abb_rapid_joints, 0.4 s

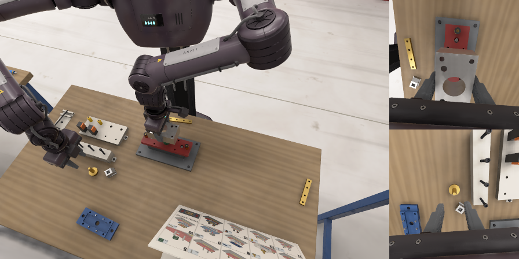R joints 102 63 -125 104 -65 -1 59, 438 -335 136, 0 0 -100, -94 33 0, 36. L joints 98 3 -112 106 -67 1 81, 350 -38 158, 0 1 -100, 94 -34 0, 58. Torso joints 870. Base. Camera 745 81 857, -49 -1 -87, 3 100 -3
T_ROB_R: MoveAbsJ [101.7,62.6,-124.5,104.1,-65.3,-1.0,59.2], vmax, fine, tool0;
T_ROB_R: g_MoveTo 36.4;
T_ROB_L: MoveAbsJ [97.7,3.5,-112.3,105.7,-67.2,1.4,81.4], vmax, fine, tool0;
T_ROB_L: g_MoveTo 57.8;
Set_torso [870.4];
Set_base [0.0,0.0,0.0];

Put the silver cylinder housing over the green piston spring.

T_ROB_R: MoveAbsJ [101.8,62.6,-124.5,104.2,-65.4,-1.0,59.3], vmax, fine, tool0;
T_ROB_L: MoveAbsJ [97.1,2.7,-113.7,104.8,-65.9,0.7,81.3], vmax, fine, tool0;
T_ROB_L: g_MoveTo 47.8;
Set_base [0.0,0.1,0.0];
